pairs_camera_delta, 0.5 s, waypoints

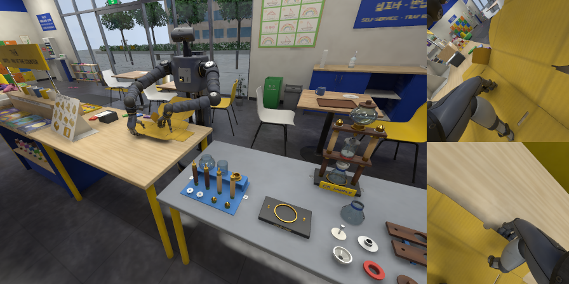R -526 -84 1301, 29 46 84, -37 86 -35, 44, tips 15 17 124, 21 76 125, 4 77 125, -13 77 122, -27 79 109. L -357 -104 1375, 1 85 53, 69 38 -62, 96, tips 15 13 123, 21 -106 124, 4 -107 125, -13 -107 122, -28 -103 103. Base. Camera 1394, -4 -86 -51

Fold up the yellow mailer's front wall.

R: position x=+15 y=-51 z=+4 rotation rx=-0.8 ry=+0.1 rz=+0.5 grip=-1 thumb thumb_x=+0 thumb_y=+0 thumb_z=+0 index index_x=-1 index_y=-2 index_z=+0 ring ring_x=+0 ring_y=-2 ring_z=-1 little little_x=+0 little_y=-1 little_z=+0 | L: position x=+2 y=+9 z=+5 rotation rx=+0.7 ry=-0.1 rz=-0.2 grip=-7 thumb thumb_x=+2 thumb_y=-5 thumb_z=+2 index index_x=+0 index_y=+0 index_z=+0 middle middle_x=-1 middle_y=+0 middle_z=+0 ring ring_x=+0 ring_y=+1 ring_z=+0 little little_x=+0 little_y=-1 little_z=+0 | base forward=+0 left=+0 turn_left=+0.0
